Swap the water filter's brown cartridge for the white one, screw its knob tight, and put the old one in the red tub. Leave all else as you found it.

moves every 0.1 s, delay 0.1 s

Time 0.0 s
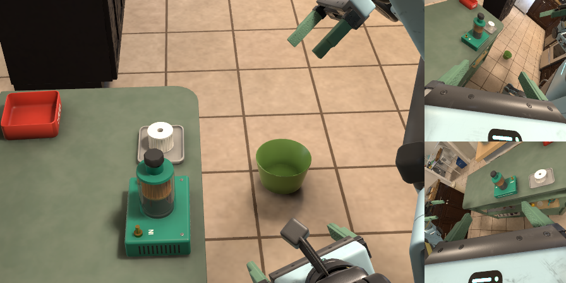C542 R540668500431557455475540588110e599686580 L527676392478553582590480538110e571705309

hold
B501499501
B503495505
B505490511
B508485516
B511481521
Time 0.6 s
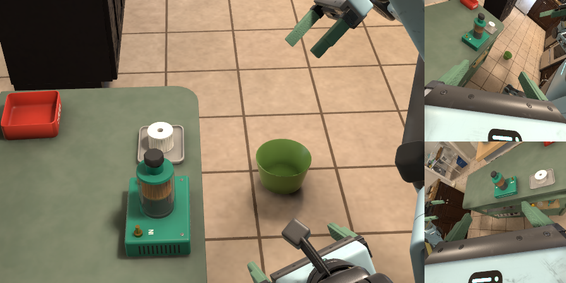C542 R538668500432557454474540588110e597686581 L527676393476553581590479539110e572705310

B514477525
B516473529
B518470532
B519468535
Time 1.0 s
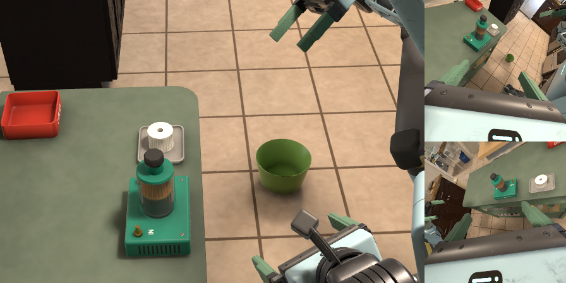C542 R531668505436557449467540586110e584686590 L528676397470553579586479546110e580706318

B521466538
B522464539
B522464539
B522464540
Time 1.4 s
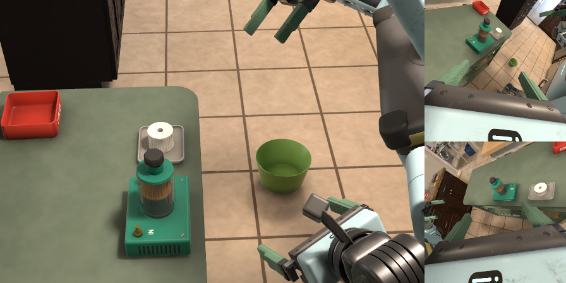C542 R520668511442557442458540582110e563686601 L530676403462553576581480555110e589706330

B521465539
B520466537
B519468535
B517471532
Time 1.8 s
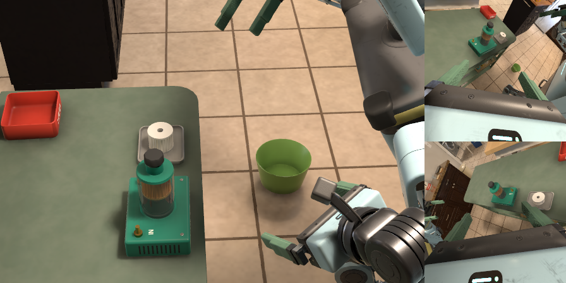C542 R508668515449557436449540576110e540686610 L530676409453553570574480565110e598706344

B515474529
B513477525
B511481520
B509486515
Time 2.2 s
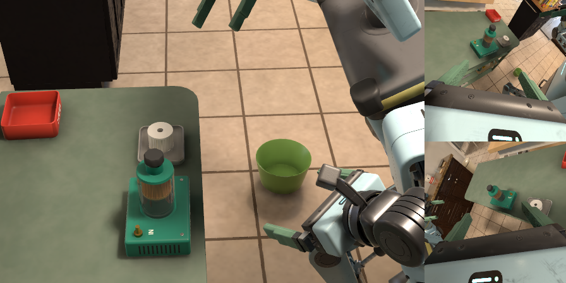C542 R499668518455557431442540571110e522686615 L530676414447553566567480571110e604705355

B505491510
B502496505
hold
hold
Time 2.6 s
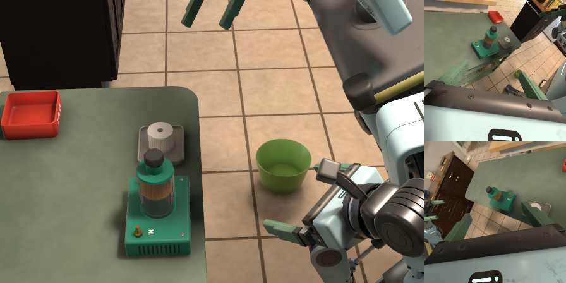C542 R495668519457557430440540569110e515686616 L530676416445553564565480573110e605705359

hold
hold
hold
hold
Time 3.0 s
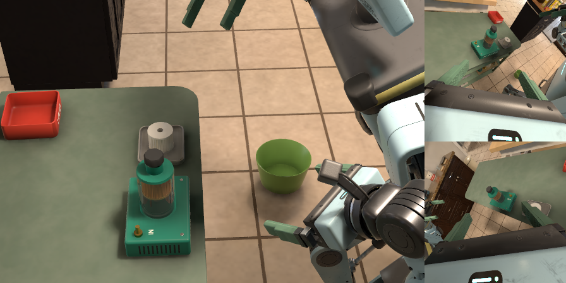C542 R495668518457557430440540569110e515686616 L530676416445553564565480573110e605705359

R498503495502501499500
R495506490504502497492
R491510481507503493500
R488514474510504491486
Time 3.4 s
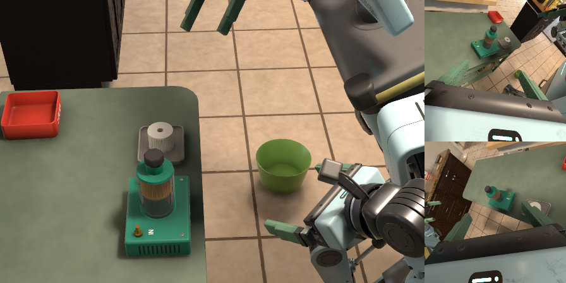C542 R494670515458561433443539572103e512685613 L530676416445553564565480573110e605705359

R487517469512505490500
R487518468513506489493
R487518469513506489500
R486517469513506490494
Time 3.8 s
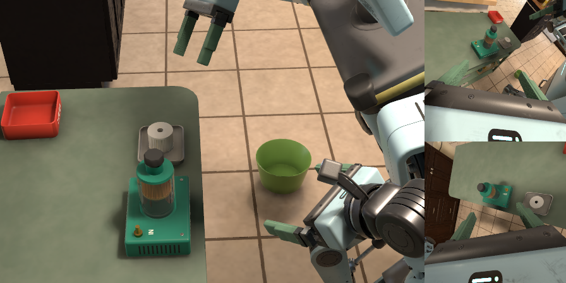C542 R488677502465579449455534582089e500680595 L530676416445553564565480573110e605705359

R486517468513506489500e487482456
R487517468513506489493e491476461
R487517468513506489500e494475460
R487517468513506489494e497476458
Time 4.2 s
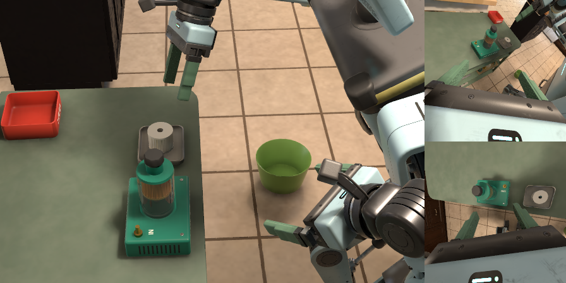C542 R482685488476592469467523592076e494672576 L530676416445553564565480573110e606705359

R487516468512505490500e499480454
R487516468512505490494e502479453
R488515470512506490500e506485450
R489511472511505491500e509488450
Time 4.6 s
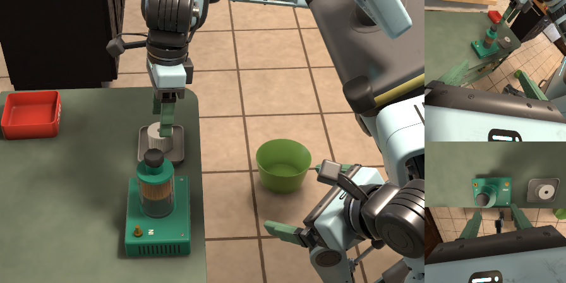C542 R476692475490599489478509597064e493663556 L530676416445553564565479573110e605706359

R492511479508504492500e509494460 Le502500501
R494508486505502496500
R497504494502501498500
R499500498500500500497
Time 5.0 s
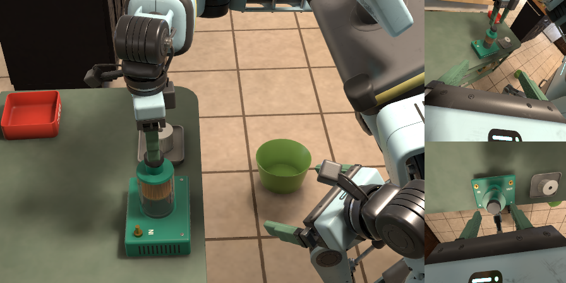C542 R473696466500600501484499599064e497659538 L530676416445553564565479573110e606705359

R500500500499500500497
R500500500
hold
hold
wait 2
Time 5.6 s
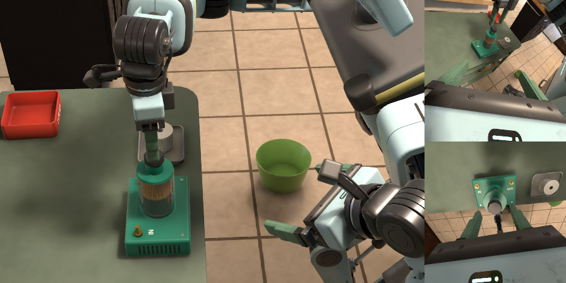C542 R472696466500600500484500599061e497659537 L530676416445553564565480573110e606705359

R501504500500500500495
R501509499500500501487
R501515499
R502518499
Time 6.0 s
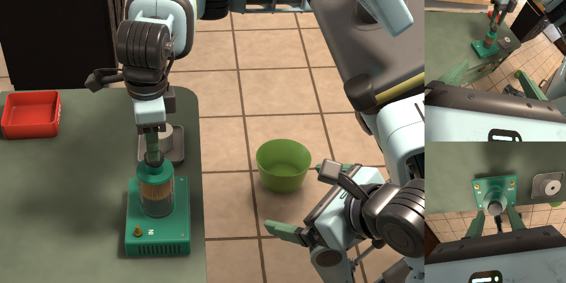C542 R473699466499600500484500599048e497660538 L530676416445553564565480573110e606705359

R501516499
R500511499
R500506500
R501502500500500500497
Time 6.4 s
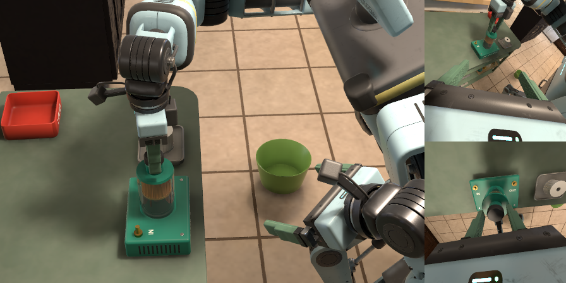C542 R473705466499600500484500599048e496664538 L530676416445553564565480573110e606705359

R500500500500500500497
R500500500
hold
R500500500500500500479
hold
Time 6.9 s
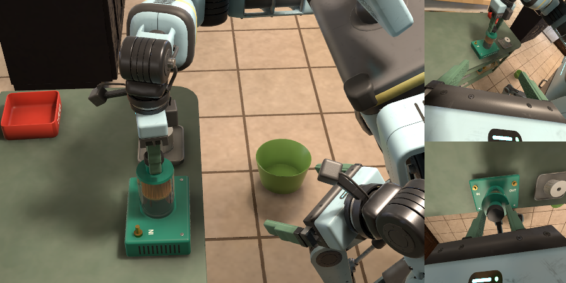C542 R473705466499600500484500599045e496664538 L530676416445553564565480573110e606705359

hold
hold
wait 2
R500500500500481500500
R500500500500461500500
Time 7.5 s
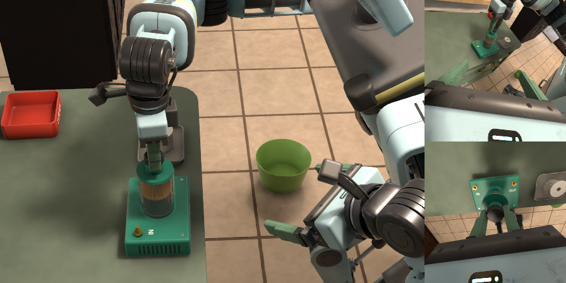C542 R473705466499600500480500598035e496664538 L530676416445553564565480573110e606705359

R500500500500450500500
R500500500500447500500
R500500500500445500500
R500500500501444500500
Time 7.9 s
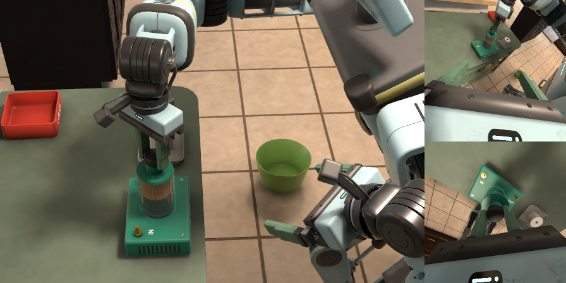C542 R473705466500600500418500558035e496665538 L530676416445553564565480573110e606705359

R500500500501445500500
R500500500500445501500
R500500500500445501500
R500500500500445501500
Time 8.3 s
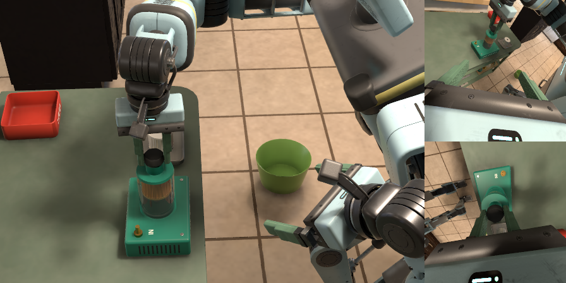C542 R473705466500600500402500478035e496665538 L530676416445553564565480573110e606705359

R499500500500444501500
R499500500500445501500
R499500500500445501500
R499500500500445501500
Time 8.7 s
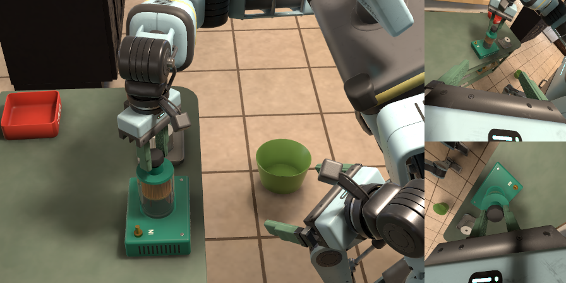C542 R473705466500600500451500413035e496665538 L530676416445553564565480573110e606705359

R499500500500445501500
R499500500500445501500
R499500500500444501500
R499500500500444501500
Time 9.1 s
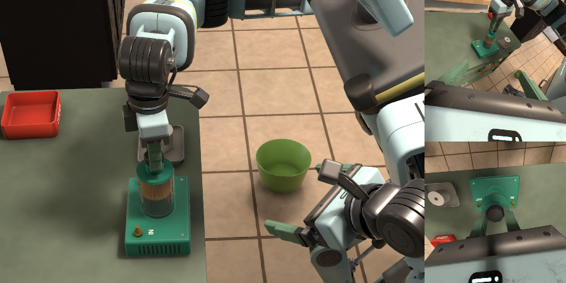C542 R473705466500600500520500402035e496665538 L530676416445553564565480573110e606705359

R499500499500444501500
R499500499500448500500
R499500499500468500500
hold
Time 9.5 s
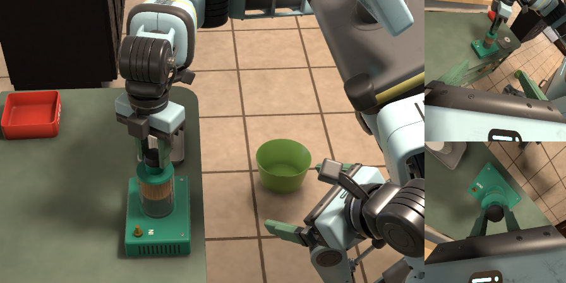C542 R473705466500600500588500453035e496665538 L530676416445553564565480573110e606705359

hold
hold
R500500500500500500500
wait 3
R500500499500521500510
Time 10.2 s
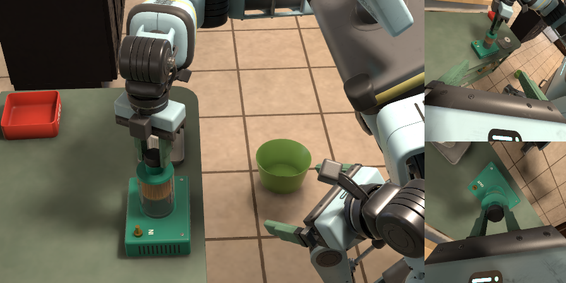C542 R473705466500600500590500457035e496665538 L530676416445553564565480573110e606705359

R500500499500543500508
R500500499500552500500
R500500500500554500500
R500500500500555500500
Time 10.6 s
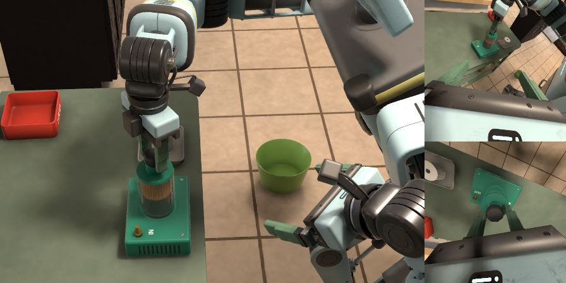C542 R473705466499600500549500413043e496665538 L530676416445553564565480573110e606705359

R500500500500555500500
R500500500499555500500
R500500500499555500500
R500500501500555500500
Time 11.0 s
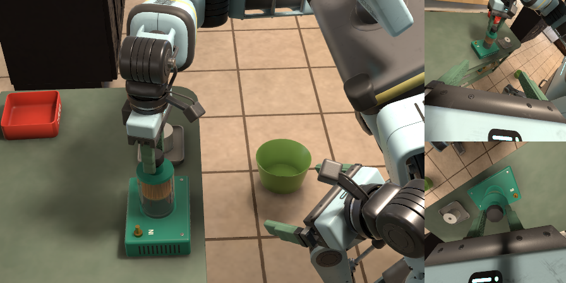C542 R473705466499600500468500405043e496665538 L530676416445553564565480573110e606705359

R500500500500555500500
R500500500499555500500
R500500500499555500500
R500500500500555499500
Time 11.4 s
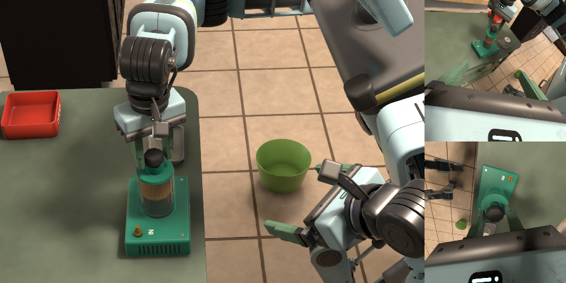C542 R473705466499600500408499460043e496665538 L530676416445553564565480573110e606705359

R500500500500555499500
R500500500500555500500
R500500500500555500500
R500500500500555500500
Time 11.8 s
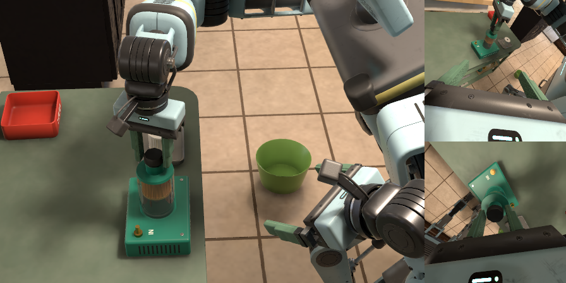C542 R473705466500600500405500531043e496664538 L530676416445553564565480573110e606705359

R500500500500555500500
R500500500500555500500
R500500500500555500500
R500500500500555500500
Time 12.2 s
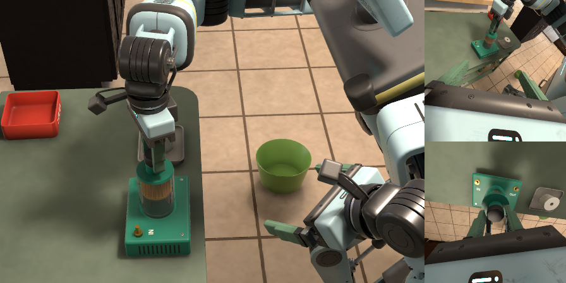C542 R473705466500600500468500595043e496664538 L530676416445553564565480573110e606705359

R500500500500556500500
R500500500500555500500
R500500500500555500500
R500500500499555500500
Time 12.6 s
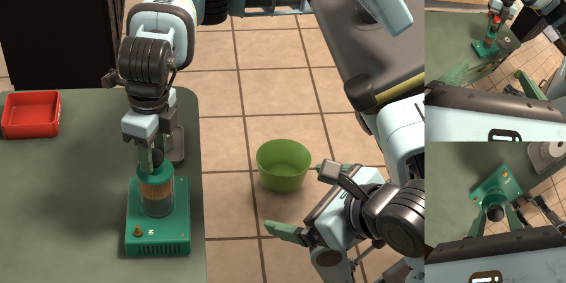C542 R473705466500600500549500587043e496663538 L530676416445553564565480573110e606705359

R500500500499556500500
R500499500500555500500
R500499500500551500486
R500500500500531500500
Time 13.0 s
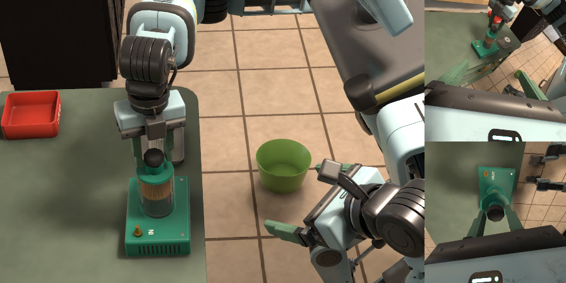C542 R473705466499600500597501523043e496663539 L530676416445553564565480573110e606705359

R500501500500507500500
R500501500500481500500
R500501500501462500500
R500500500501451500492
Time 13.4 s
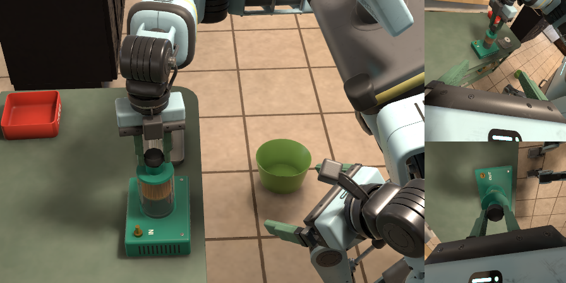C542 R473705466499600500597501525035e496663539 L530676416445553564565480573110e606705359

R500500500500446500500
R499500500500445500500
R499500500500444500500
R499500500500445500500
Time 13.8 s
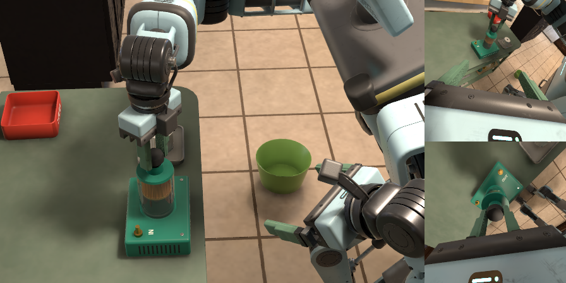C542 R473705466499600500549501587035e496663539 L530676416445553564565480573110e606705359

R499500500501445500500
R499500500501445500500
R499500499501445501500
R499500499500445501500
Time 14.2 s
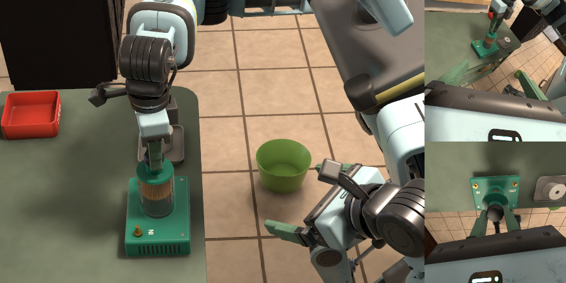C542 R473705466500600500478500598035e496664539 L530676416445553564565480573110e606705359

R499500499500445501500
R499500499501444501500
R499500499501445501500
R499500499500445501500
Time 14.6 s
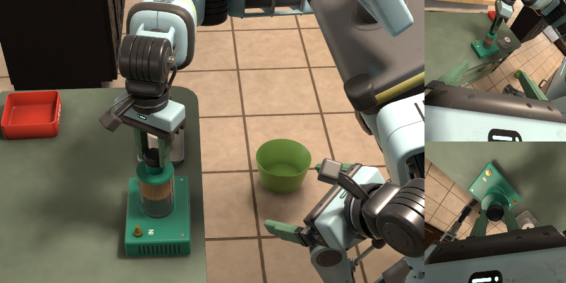C542 R473705466500600500408500540035e496664538 L530676416445553564565480573110e606705359

R500500499500444501500
R500500499500444501500
R500500499500444501500
R500500499500444501500
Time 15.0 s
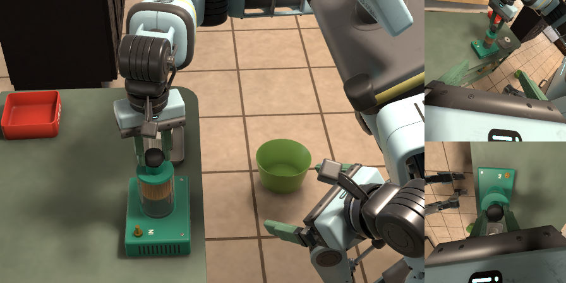C542 R473705466500600500409500459035e496664538 L530676416445553564565480573110e606705359

R500500499500445501500
R500500499500445501500
R500500499500445500500
R500500499500444500500
